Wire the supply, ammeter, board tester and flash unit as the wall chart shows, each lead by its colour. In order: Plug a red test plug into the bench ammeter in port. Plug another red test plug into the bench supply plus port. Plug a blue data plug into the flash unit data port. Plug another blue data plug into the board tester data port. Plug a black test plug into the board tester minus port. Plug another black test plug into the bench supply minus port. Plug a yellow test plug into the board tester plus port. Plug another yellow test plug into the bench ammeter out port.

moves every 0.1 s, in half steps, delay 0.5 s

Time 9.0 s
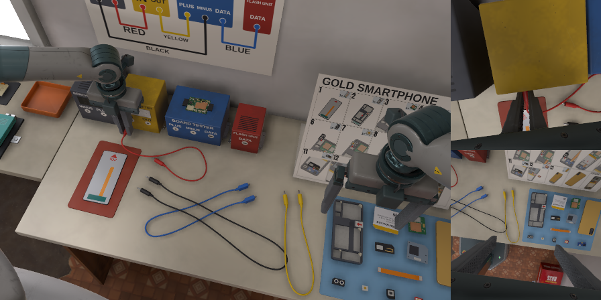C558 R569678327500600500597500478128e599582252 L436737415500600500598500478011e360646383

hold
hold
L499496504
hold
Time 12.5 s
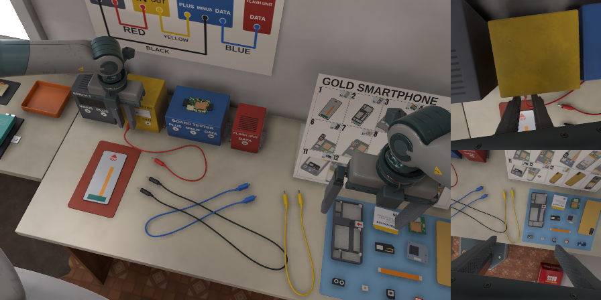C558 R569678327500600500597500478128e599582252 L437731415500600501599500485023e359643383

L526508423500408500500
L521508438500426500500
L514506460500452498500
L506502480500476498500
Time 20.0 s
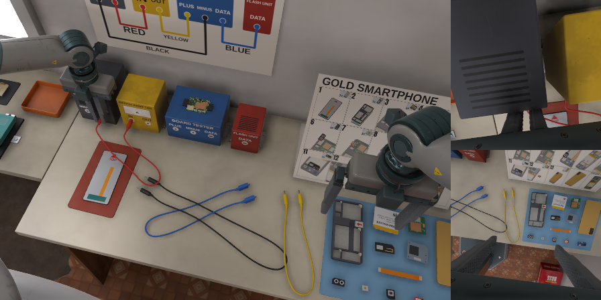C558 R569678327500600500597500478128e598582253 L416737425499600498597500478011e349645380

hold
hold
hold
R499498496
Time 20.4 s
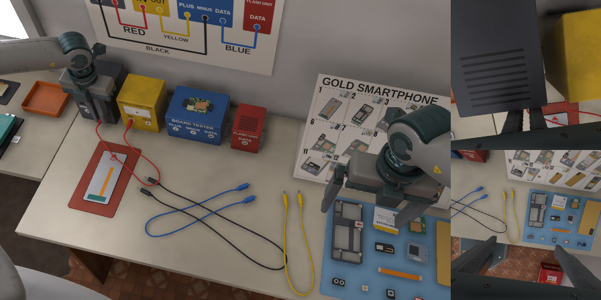C558 R569678327500600500597500478128e599582252 L416737425500600500597500478011e347645379

R503498493500502500500
R507498492502504500500
R512500491502506502500
R516500488502508502500
R520502488502508502500
R521504485502510502500
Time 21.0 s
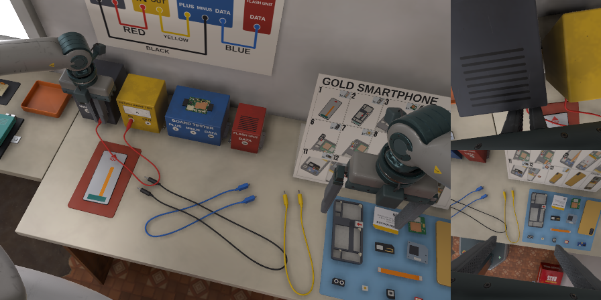C558 R570678327500600500597500477128e599582252 L416737425500600501598500478011e347645379

R523506485502512502500e507520478
R523508483503512503500e507522476
R523510483503512503500e509528474
R523514483503514503500
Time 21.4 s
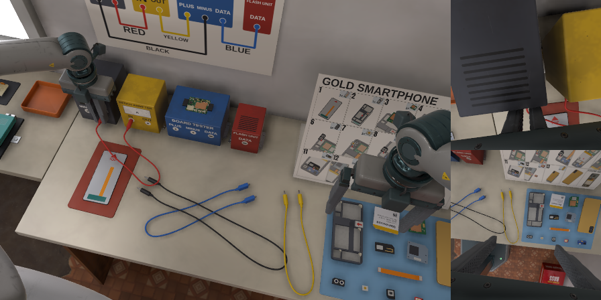C558 R572679326499600501596502473128e600585247 L416737425500600501598500478011e347645379

R523518483503514505500
R521522483503514505500e514550470
R517526484504512507500e514558472
R514530487502512508500e515562483
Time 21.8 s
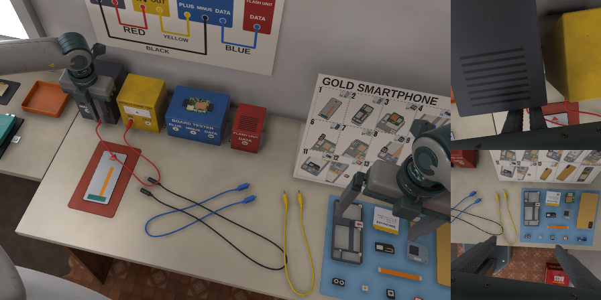C558 R577681323496600503594504466128e602591241 L416737425500600501598500478011e347645379

R508532490502512508500e514566489
R503536495502510508500e515572493
R498538498502510508500e515584495
R491540504502508510500e515590501
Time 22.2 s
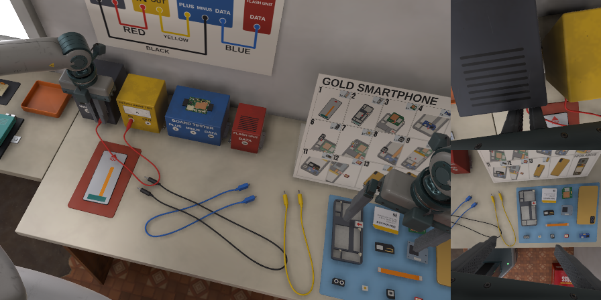C558 R581685321493600506590509458128e604600235 L416737425500600501598500478011e347645379

R486542509500506510500e514590509
R479542517500502510500e513588522
R474542522500500508500
R469540527500498508500
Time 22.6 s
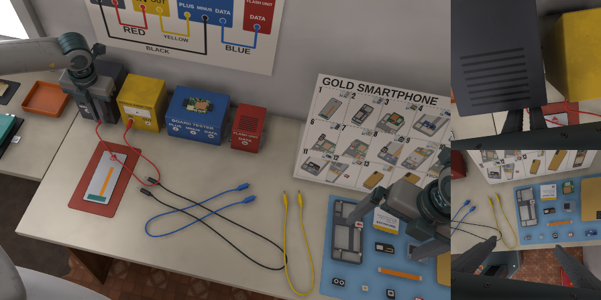C558 R582692321487599508586515452128e606611232 L416737425500600501598500478011e347645379

R464538532499498506500e508582547
R461534537499496506500e506572554
R458530544499494504500e503564563
R456526544498492502500e501560569
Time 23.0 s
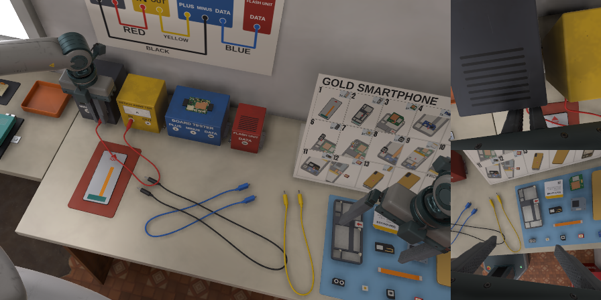C558 R579701325480598508584521450128e608625234 L416737424500600501598500478011e347645379

R455522547498490500500e500548574
R455518547500490498500e496540577 Le505494503
R457512548499488496500e495534579
R457508548499488496500e493526579
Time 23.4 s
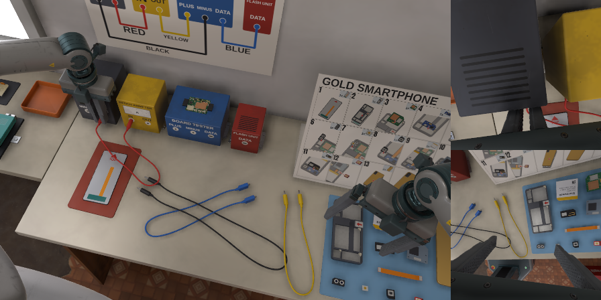C558 R573707331476597507584524452128e609637243 L416737424500600501598500478011e347645379

R459504548499488494500e492512584
R461500547500488492500e489508582
R467494544500488490500e488502578
R470492541500488490500e487496574
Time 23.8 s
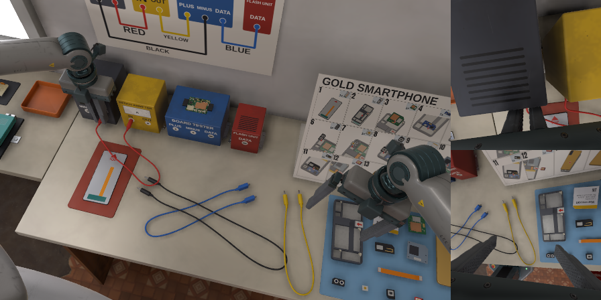C558 R565711340476597504587523457128e608645256 L416737424500600500598500478011e347644379

R472490539500488490500e487486572
R475488536499490488500e486486568
R481486535501490487500e485486563
R484486532501490487500e484486559
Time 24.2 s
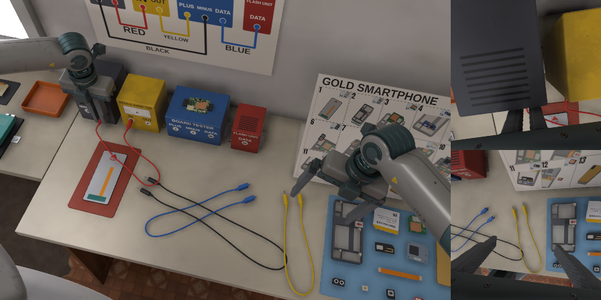C558 R559712349480598501591519464128e607646270 L416737424500600500598500478011e347644379

R486486528501492487500e485480554
R489486525499494488500e486478550
R490484521500494490500e487478544
R492484518500494492500e488480537
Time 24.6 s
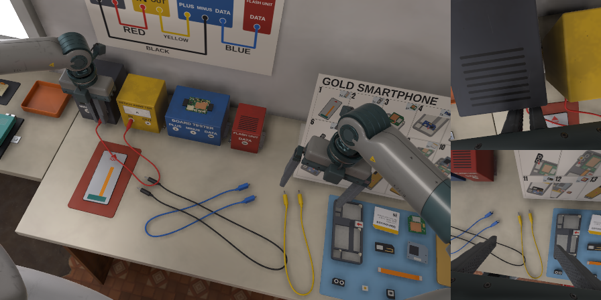C558 R554710357488599500595511471128e605644282 L416737424500600500598500478011e347644379

R493486514502496491500
R496488511503496493500
R497492507501498496500
R499494504
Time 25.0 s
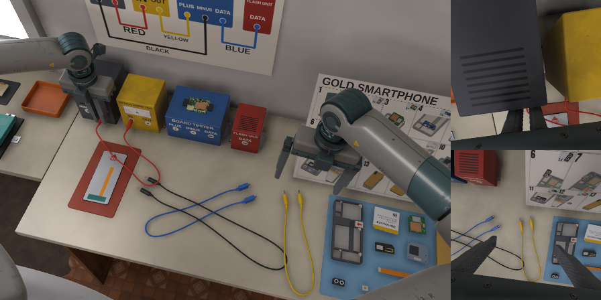C558 R552708362495600499597505475128e602640290 L416737424500600500598500478011e347644379

R498496500500500498500
R498496498
hold
hold
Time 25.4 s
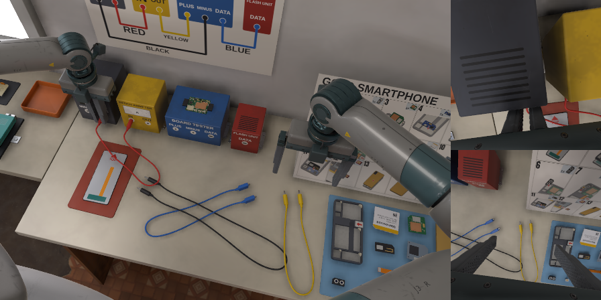C558 R552706365499600500597501477128e601638294 L416737424500600500598500478011e347644379

hold
hold
R497496497
R497494495
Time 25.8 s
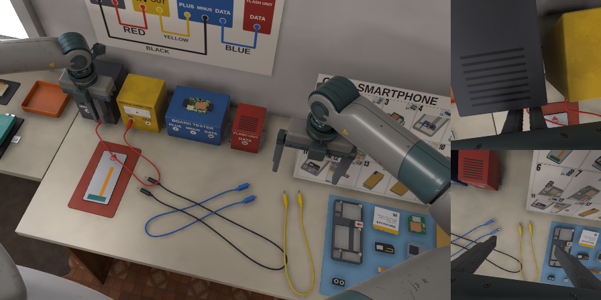C558 R552706365500600500597500477128e601638295 L416737424500600500598500478011e347644379

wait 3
R525498491 L496496493500500500512
R554498484e514490468 L497496495
R595498475
R618498470502500500500 L500494502
R614498471 L500484498
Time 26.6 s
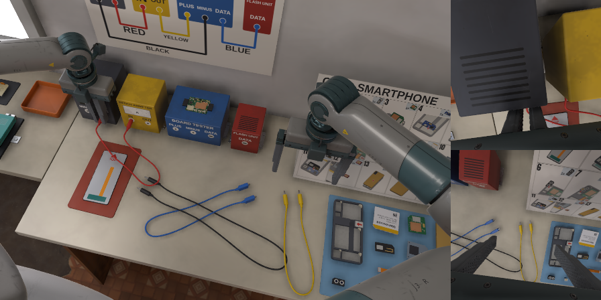C558 R551706365500600500597500477128e601637295 L416737424500600500598500478011e347644379

R589498477 L502470489
R550498485 L512458471500506500500
L530454457498512500500
L567458451498520500500
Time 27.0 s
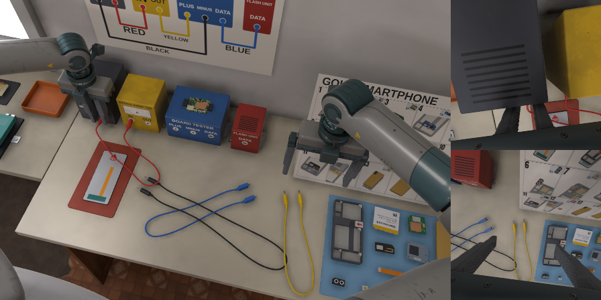C558 R563706362500600500597500478128e605636285 L415737424500600500598500478023e347644379

L602464451500528500500
L627470454500536500500
L633474455500538500500
L636480456500538500500e616494526
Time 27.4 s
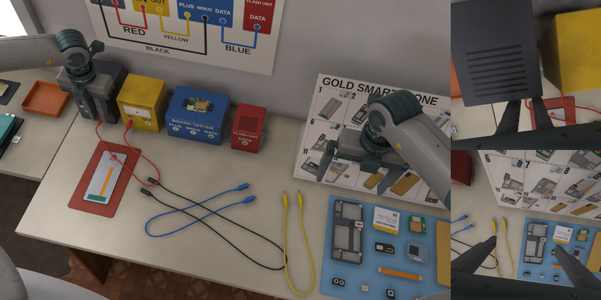C558 R578706358499600500597501477128e607635277 L417731421500600501597500476023e346641379

R498496498 L636488456500538500500e621494521
L636494456500538500500
L635498454500538500500
L636498456500538498500
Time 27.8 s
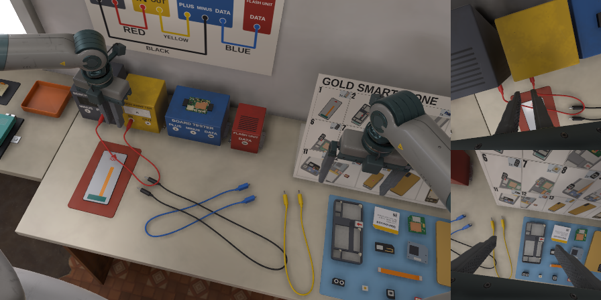C558 R578706358500600500597500477128e607635277 L436725413500600500591500458023e360639384

L636502456500538498500
L634510457500538498500
L633518455502538498500
L631526455502536498500
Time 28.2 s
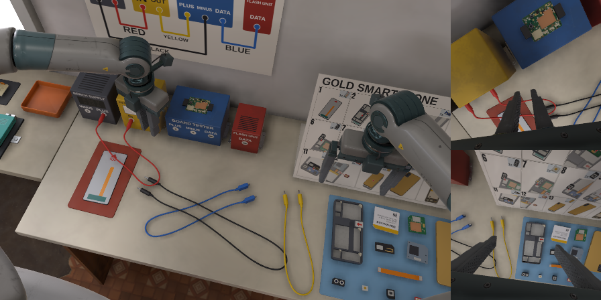C558 R578706358500600500597500477128e607635277 L461723405499600500578501438023e383638387

L628530458502536500500
L607526465502530500500
L580518472502522498500
L542508485502512498500
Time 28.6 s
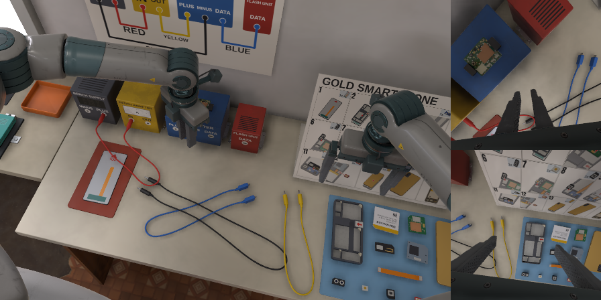C558 R578706358500600500597500477128e607635277 L487725397499600499561500420023e407641385

L515502495
hold
hold
hold
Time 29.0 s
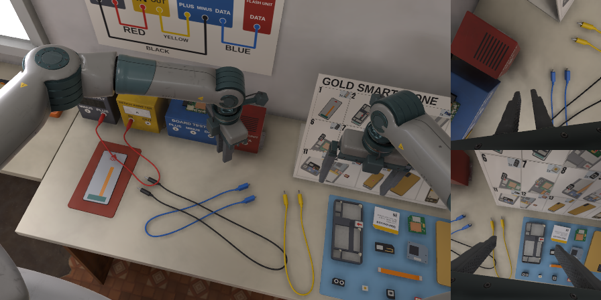C558 R578706358500600500597500477128e607635278 L509730390499600500542500409023e428645378

hold
hold
L506504489
L515514474
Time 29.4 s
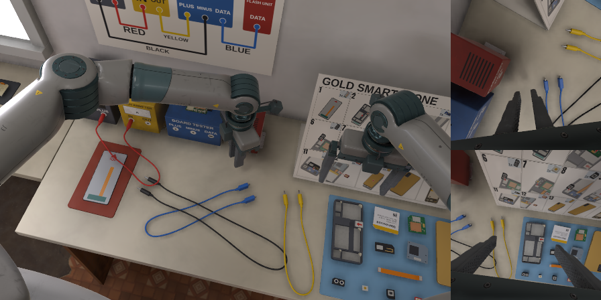C558 R578706358500600500597500477128e607635278 L513731389500600500539500408023e430646377

L529526455
L537536445
L536540447
L526542460
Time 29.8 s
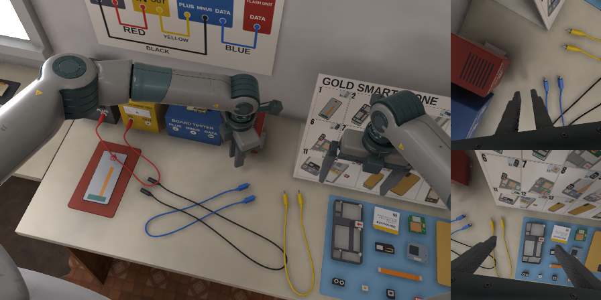C558 R578706358500600500597500477128e607635277 L513731388500600500539500408023e430646376

L513540475
L504538489
L499530496
L498522498
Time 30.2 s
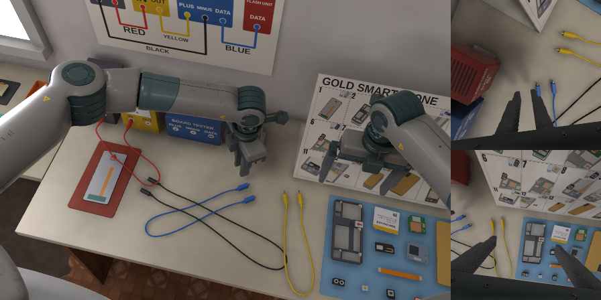C558 R578706358500600500597500477128e607635278 L519737380500600500539500408023e437650372

L498510498
hold
hold
hold
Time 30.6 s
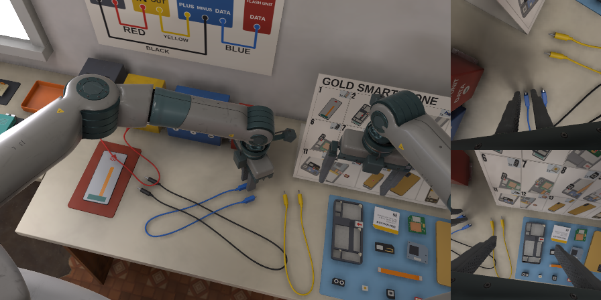C558 R578706358500600500597500477128e607635278 L521745377500600500539500408023e439654370

L498498498500500500477
hold
hold
hold
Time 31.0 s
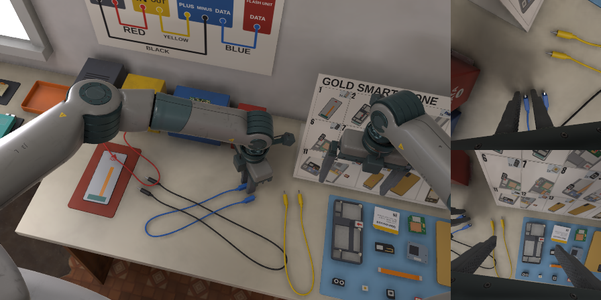C558 R578706358500600500597500477128e607635278 L521746377500600500539500408023e440655369

R494498499500500502460 L498496498
R476500503502500510460 L498486498500498500500
R450504507505500522460 L498470498500494500500
R417508512508498537460 L496442499500480498500
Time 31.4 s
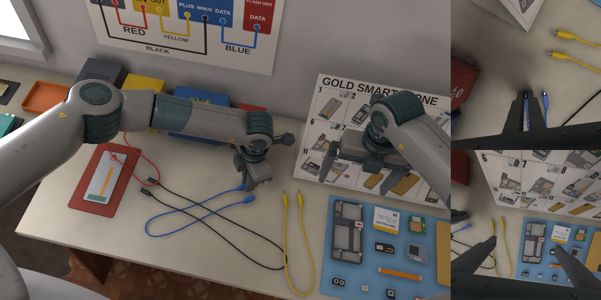C558 R578706358500600500597500477128e607635278 L521746377500600500539500408009e440655369

R387510516513498550460 L495422497497466497500
R370512522515500558483 L495420495485450489500
R364514523514500563500e498530498 L497432495471440478500
R364514523514500563500e496540499 L497452497457434462500
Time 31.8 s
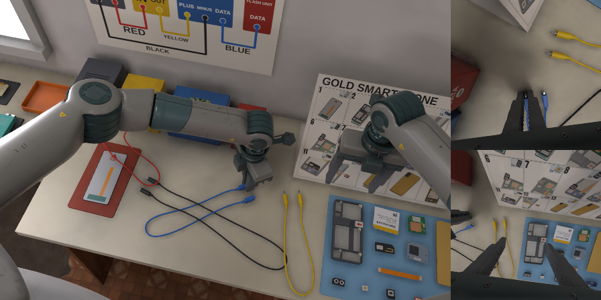C558 R573707359491600502597509478059e607636277 L521743377500600500542500409009e439654370

R366514523513500561500e493548504 L500468498452432447500
R379520520513500550500e490550510 L499476496455430436500
R399526518510502539500 L499478496462432430500
R429528511507502523500 L499478496472442438500
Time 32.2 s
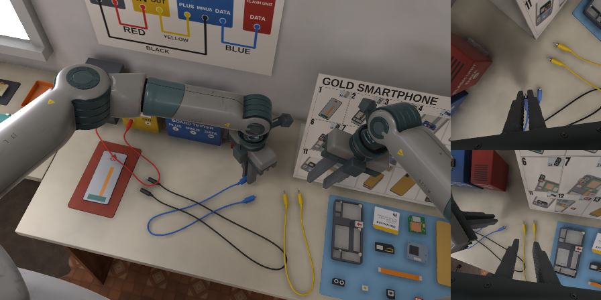C558 R553709363461592509590540480030e606640276 L521731376507600493564491424009e432649375

R454524506 L499482496481458451500
R478516503 L501488496490476472500
hold
L500496498
